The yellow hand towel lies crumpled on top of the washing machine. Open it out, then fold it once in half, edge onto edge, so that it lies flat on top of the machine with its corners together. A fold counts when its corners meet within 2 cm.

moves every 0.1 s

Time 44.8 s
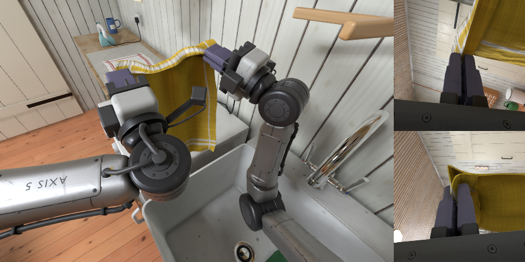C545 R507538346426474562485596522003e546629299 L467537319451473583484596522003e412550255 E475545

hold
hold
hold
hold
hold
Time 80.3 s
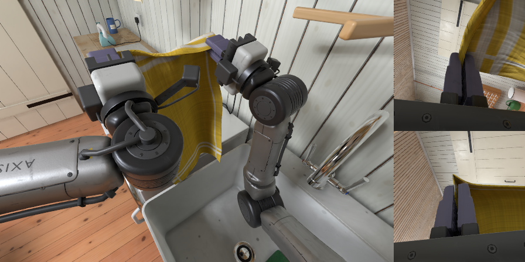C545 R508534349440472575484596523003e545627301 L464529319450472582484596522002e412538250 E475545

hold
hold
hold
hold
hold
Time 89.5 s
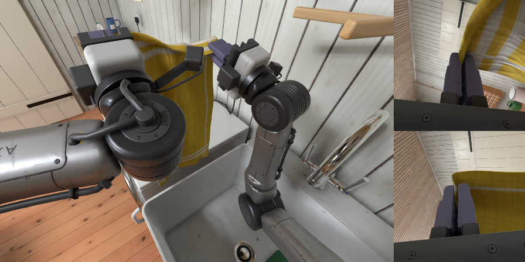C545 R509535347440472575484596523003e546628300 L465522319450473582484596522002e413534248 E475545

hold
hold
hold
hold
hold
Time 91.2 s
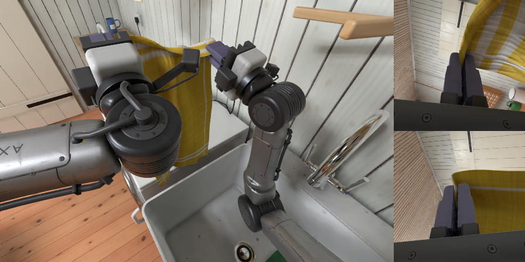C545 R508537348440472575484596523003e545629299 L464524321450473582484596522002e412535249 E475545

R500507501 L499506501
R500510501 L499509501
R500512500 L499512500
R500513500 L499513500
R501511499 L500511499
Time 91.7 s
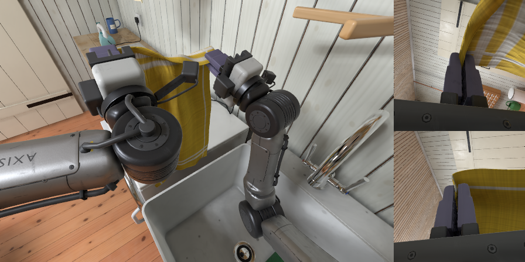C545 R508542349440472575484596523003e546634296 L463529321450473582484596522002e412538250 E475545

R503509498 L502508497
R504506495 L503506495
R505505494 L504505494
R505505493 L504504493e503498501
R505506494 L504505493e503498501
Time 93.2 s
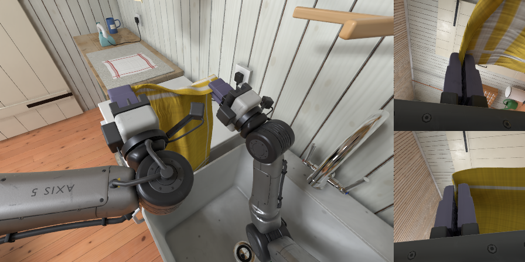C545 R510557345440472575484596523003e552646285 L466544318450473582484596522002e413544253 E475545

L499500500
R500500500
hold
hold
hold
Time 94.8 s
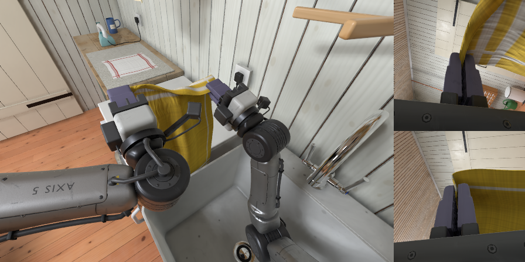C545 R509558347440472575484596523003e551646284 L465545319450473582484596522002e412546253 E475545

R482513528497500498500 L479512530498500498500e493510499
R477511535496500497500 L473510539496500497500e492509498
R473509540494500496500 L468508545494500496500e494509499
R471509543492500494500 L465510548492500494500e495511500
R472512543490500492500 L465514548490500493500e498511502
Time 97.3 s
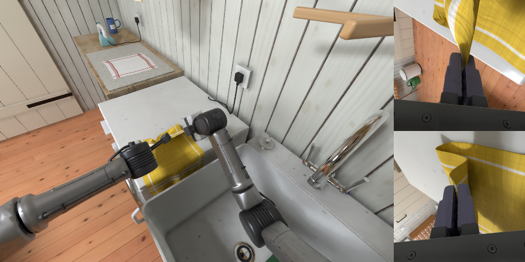C545 R491628376455573552542568440003e547638292 L449626340466573559541568439002e408582255 E475545

R506505493 L506508491
R502501498499500499500 L502503497499500499500
hold
hold
hold
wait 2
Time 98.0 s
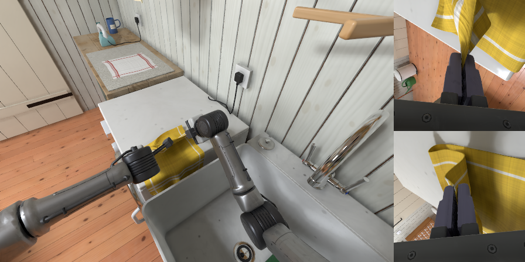C545 R493630374457575550543566438003e548639292 L451628338467575557543566438002e408584255 E475545

R498496503501500501500 L497493505501500500500
R496490506502500502500 L493485510502500501500
R493480511504500503500 L488473518504500503500
R490472515506500503500 L484463524506500504500
R488466517507500504500 L481456528507500505500
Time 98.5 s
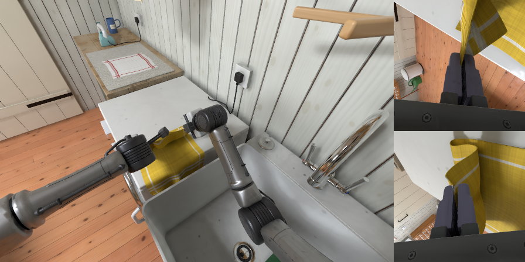C545 R491624377455572553541569441003e545635294 L447620343465572560541569441002e408579256 E475545

R488464517507500505500 L481454529507500505500
R488461517508500505500 L481452529507500505500e507474504
R488459517508500505500e492478514 L482453528508500505500
R488456516509500506500e492477513 L481452528509500506500
R488453515509500507500e491476511 L482452528510500506500
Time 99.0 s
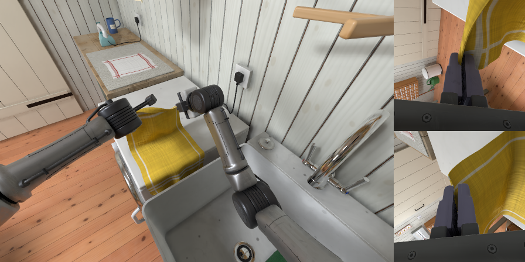C545 R484602387448558563534581452003e541624301 L436594359458559569533581452002e412567258 E475545

R487451514510500507500e489476511 L483452528510500507500
R487451514510500507500e489475511 L483453527510500507500
R488454514509500506500e490476509 L485456525509500507500
R489460513508500506500e491477508 L487461522509500506500
R490468511508500505500 L489468518508500505500
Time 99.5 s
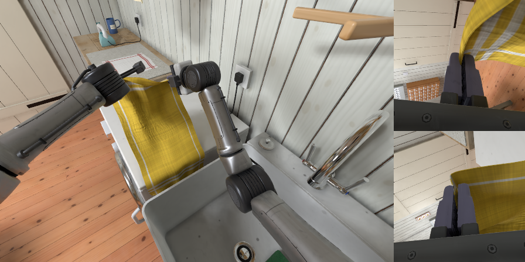C545 R478580393443543570525590465003e535612306 L429572372453543577524590464002e420559261 E475545

R491477511506500504500 L491476515506500504500
R491497512 L493496510
R492518513500500500500 L495516507
R495534510498501499500 L496531503498500499500
R498539505496501498500 L499537498496500497500
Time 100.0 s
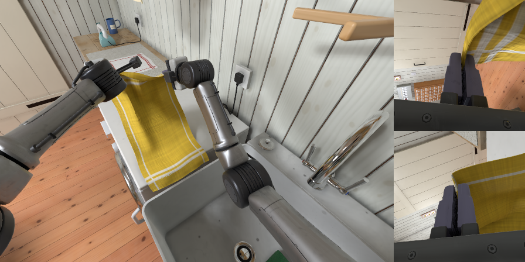C545 R473580400442537572521593469003e533608307 L425571378451537579521593469002e424561263 E475545

R503542498494500496500 L505539491494500495500
R507541494492500494500 L509539485492500494500
R509532492493500495500 L510531484493500495500
R508521493495500496500 L508521487495500497500
R505510496 L504510493497500498500
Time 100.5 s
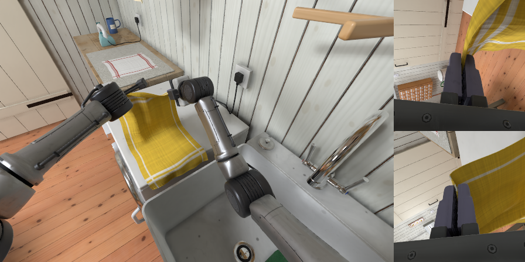C545 R476598398445549568528587459003e535616304 L428588372455549575528587460002e419568262 E475545

hold
R500500500
L500499500
hold
hold
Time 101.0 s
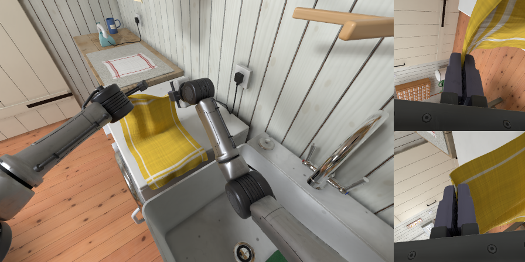C545 R476598397445550567528587459003e535617304 L429589371455550574529586459002e418568261 E475545

hold
hold
hold
hold
hold
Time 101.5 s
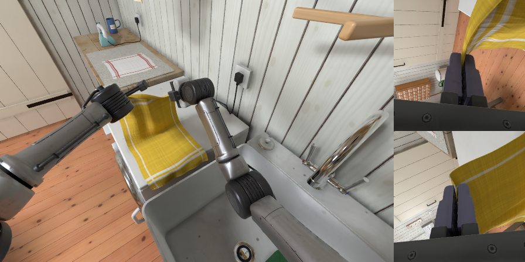C545 R476598397445550567528587459003e535617304 L429589371455550574529586459002e418568261 E475545

hold
hold
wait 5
R503505497498500499500 L504505494499500499500
R506511492497500498500 L508512487497500498500e492499496
R511519485495501496500 L515521477494499497500
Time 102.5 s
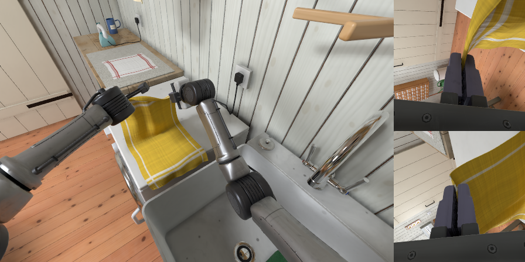C545 R477600396446552566530585457003e536618303 L430591369456552573530585457002e417568260 E475545

R515524479494501495500e513521492 L521527469492499496500
R518526476493501494500 L524531465492499495500
R520526475492500494500 L524531465492499495500
R520525474492500495500 L524530465492499495500
R520524473493500495500 L524530465492500495500
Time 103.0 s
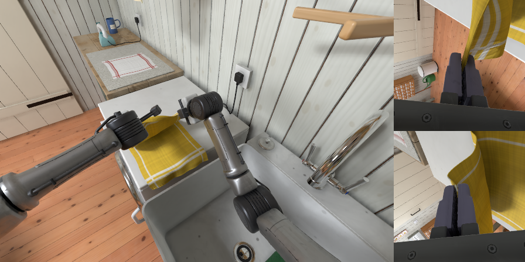C545 R486613384452564560537576447003e543630298 L442605352459564565537577447002e411573257 E475545

R520524473493500495500 L524531465493500495500
R520525473493500495500 L523533466493500495500e496514497
R519526475493500495500 L522533469493500495500e499514499
R517527478493500495500 L521534472493500495500e500516499
R514527482493500496500 L517534476493500496500
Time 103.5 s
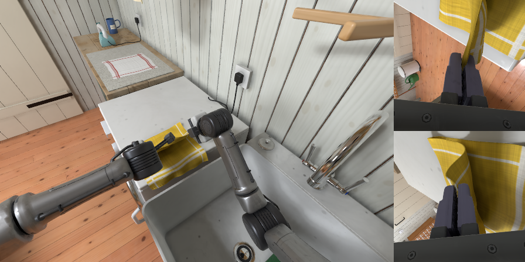C545 R496626370458575551543566438003e550640291 L454622335465575556543566439002e408581256 E475545

R511522485495500496500 L514529481494500496500
R508521488496500497500 L511528485495500497500
R506519491496500497500 L509526487496500497500
R505517493496500498500 L507522490497500498500
R503513495497500498500 L505518493497500498500
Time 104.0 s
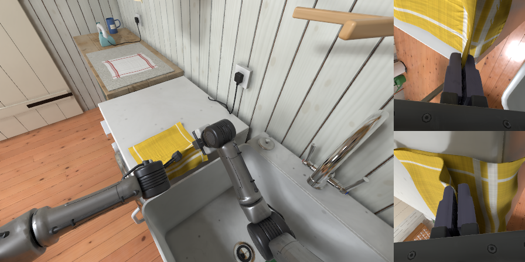C545 R500636364462581545546559433003e553645286 L459636327469581550546559434002e409589255 E475545

R502508497 L503510496
hold
hold
hold
hold
R502500497 L501500498501500500500
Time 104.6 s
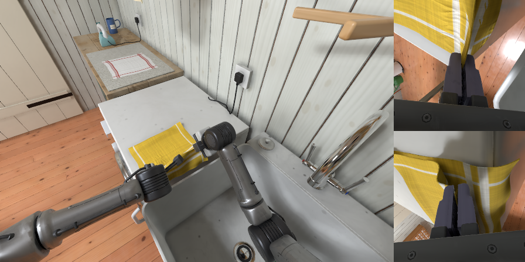C545 R501638363463582544547557433003e554646285 L460639326470582549547557433002e409591255 E475545

R504500493501500501500 L502499495
R507500489 L504499493501500501500
R508500488501500501500 L505499492501500501500
R507501490501500501500e510507493 L505499493501500501500
R506500492502500501500 L504499494501500501500
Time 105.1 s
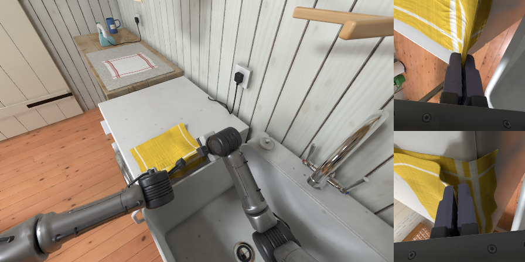C545 R504638358462580546545560434003e557649282 L462638323469580551546560434002e409591254 E475545

R503500494 L502499497
R501500498500500500500
hold
hold
hold
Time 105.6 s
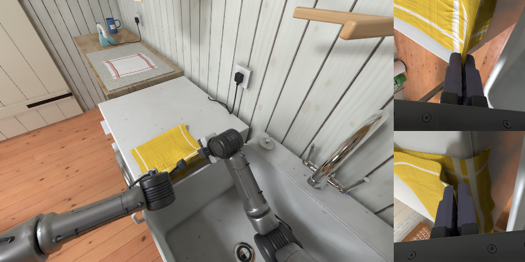C545 R505638358461580546545560434003e558650280 L462638322468580551546560434002e409591254 E475545

hold
hold
hold
hold
hold
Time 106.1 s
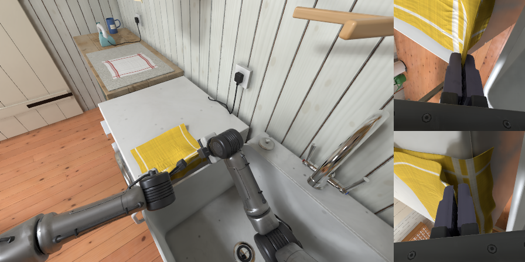C545 R505638358461580546545560434003e558650281 L462638322468580551546560434002e409591254 E475545

hold
hold
hold
hold
hold
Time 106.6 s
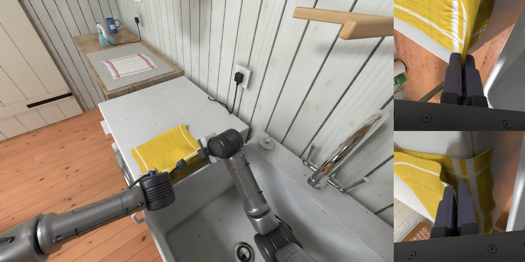C545 R505638358461580546545560434003e558650281 L462638322468580551546560434002e409591254 E475545

hold
hold
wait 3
R500500499500500500523 L500500500500500500524
hold
R500500500
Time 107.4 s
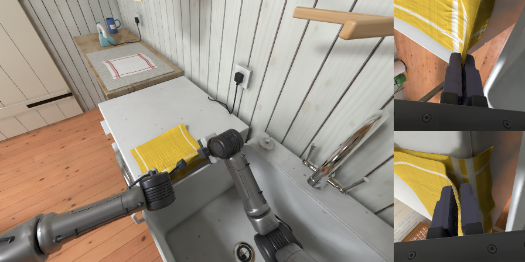C545 R505638357461580546545560434013e558650280 L462638322468580551545560434006e409591254 E475545

hold
hold
hold
R500500500500500500510 L500499499500500500510
R501497498498500498500 L501496499498500498500
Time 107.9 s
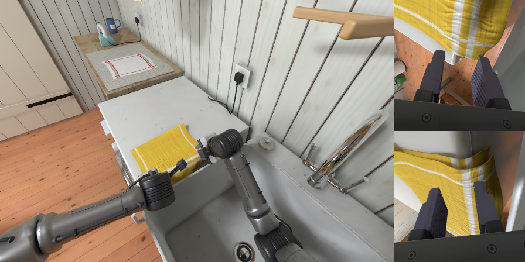C545 R505638357462580546546560434036e558650281 L462638322468580551546560434036e409591254 E475545

R502492497496500497528 L501491500496500497528
R498482500495500497500 L499483506496500497500e499487502
R493475503496500498525 L497477513496500497525
R489477505 L495479517
R489485506 L495487516500500500500
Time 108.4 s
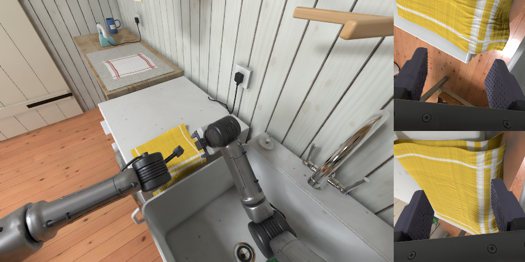C545 R502629358465584541548554431070e554644287 L461629327472584546548554431070e409585255 E475545

R493494503 L498495509
R498498500501500500500 L500499503
hold
hold
hold
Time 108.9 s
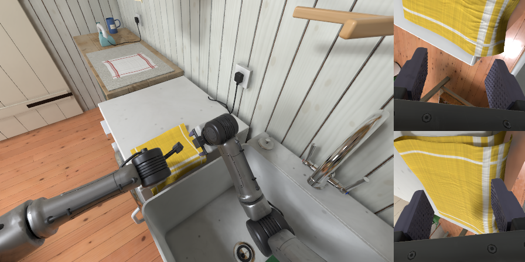C545 R501628359465584542548555431070e552643288 L461628329472584547548554431070e410585256 E475545

hold
hold
hold
hold
hold
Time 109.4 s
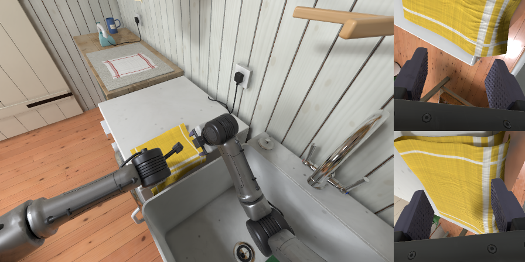C545 R501628359465584542548555431070e552643288 L461628329472584547548554431070e410585256 E475545

hold
hold
hold
hold
hold
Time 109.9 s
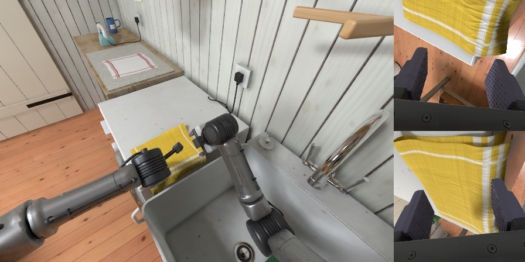C545 R501628359465584542548555431070e552643288 L461628329472584547548554431070e410585256 E475545

hold
hold
hold
R498501506500500501500 L496501508501500501500
R495503515502500502500 L491503517502500502500
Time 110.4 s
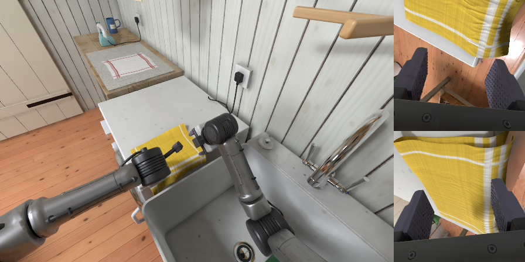C545 R501628359464583542547555431070e552643289 L460628330471584547548555431070e410585256 E475545

R489504529504500503500 L483505532504500503500
R484506540506500504500 L477506542505499505500
R480508548507499505500 L475506545507499506500
R477510552508499506500 L478505541508499507500e516500508
R474511551508500507500 L484504530508500507500
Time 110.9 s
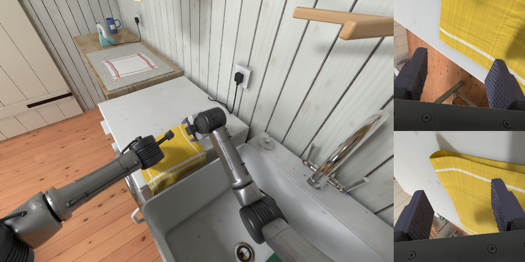C545 R491633383457575551543566438070e547636294 L449632351463575555543566439070e417586260 E475545

R472511547508500506500 L489501520508500506500
R474511540506500504500 L494501509505500504500
R477509534
R480505530
R482500527
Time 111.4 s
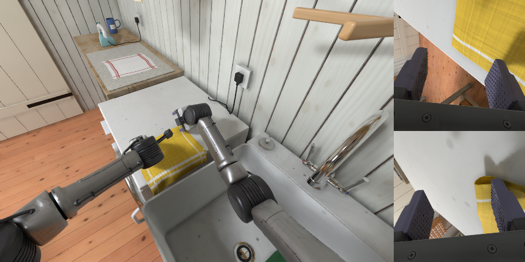C545 R479637402453569555539572443070e537620303 L447632354459570559539572442070e419587261 E475545

R488488516 L500499501
R496478503
R504483483 L499500501
R509494467e515541483 L498501503
R510503455 L497501504
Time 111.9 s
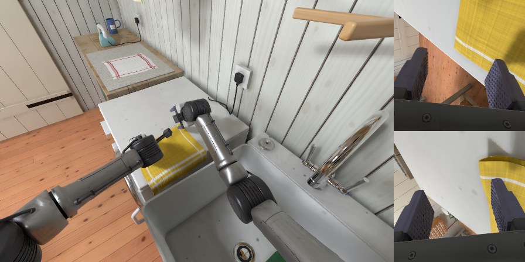C545 R478631398453569555539572443070e537620302 L446632355459570559539572442070e419587261 E475545

R509504452 L496501505
R507507460 L497503505
R506511474 L499508502
R505514487 L502513498
R504515495 L503514496
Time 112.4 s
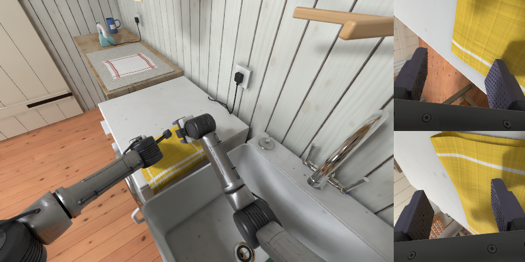C545 R482635381453569555539572443070e542637292 L445635356459570559539572442070e420588261 E475545

R502512498 L502511497
R500506499 L500506499
R497501503 L498501503
R494501508 L495501507
R489501515 L489501515
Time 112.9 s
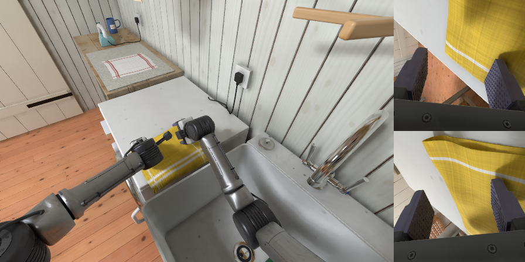C545 R481637383454569555539572443069e542637292 L445638357459570559539572442070e421590261 E475545

R484500523 L483501523
R480500528 L480501528
R479500529 L479501530
R483500525 L482501526
R487501519 L487501519
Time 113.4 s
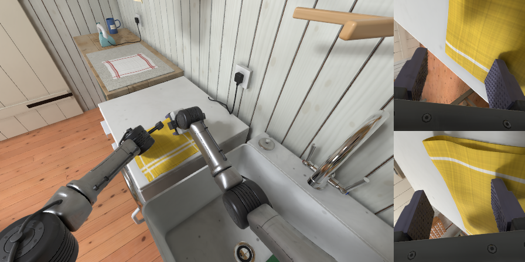C545 R472637396454569555540572443070e534622300 L435638371459570559539571442070e432591265 E475545

R492501511 L492501511
L496501505
hold
hold
R500500500
R500497500 L500497499
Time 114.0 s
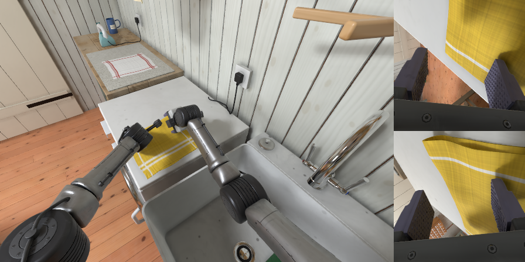C545 R471637398454569555540572443070e532618302 L434638373459570559539572442070e437591267 E475545

R501490499 L501491499
R501483498 L502481497501500500500
R502481499 L504472493502501499500e475482495
R502486500 L505466484503502499500
R503492502 L506466472504504499500
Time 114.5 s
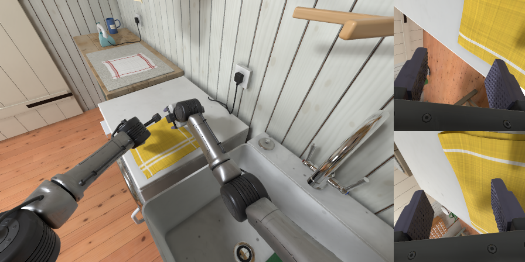C545 R471630397454569555539572443070e532617302 L436627369461568561539573444070e427585264 E475545

R504496504 L507469461504505498500
R505498506 L507474454504504498500
R505498507 L507480450503504498500e456488474
R506498508 L506485448503504498500e459489472
R506499509 L505490447503503498500
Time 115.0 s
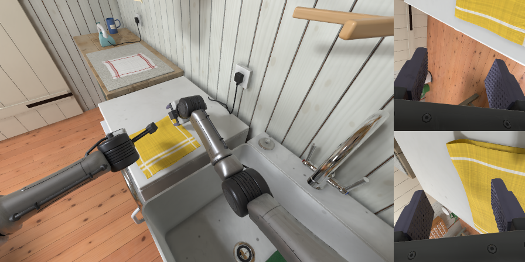C545 R474629401453569555539572443070e533614304 L439614344468565569537576446070e402578252 E475545

R505500509 L505494448502503498500
R504500508 L504497455501502499500
R503500507 L503499467501502499500
R502500504 L502500481
R501499502 L501500492
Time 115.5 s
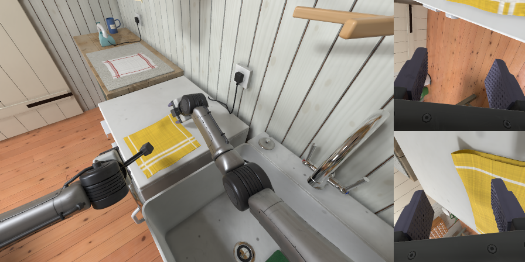C545 R476629404453569555539572443070e533610306 L441612326472563572536577447070e391578241 E475545

hold
hold
hold
R501500500 L501500500
R504500500 L503500501 B500500502
R507500501500501500500 L504500502500501500500 B500500504
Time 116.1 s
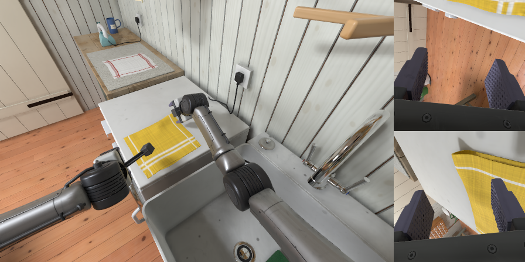C545 R477629404454569555539572443070e534610306 L442612326472564572536576447070e391578242 E475545

R510500502 L506500503 B500500506
R512500502500502500500 L507500504500502500500 B500500508
R515501503500502500500 L510500506500502500500 B500500511
R518501503500502500500 L512500506500502500500 B500500513
R522500503500503500500 L514500507500503500500 B500500514
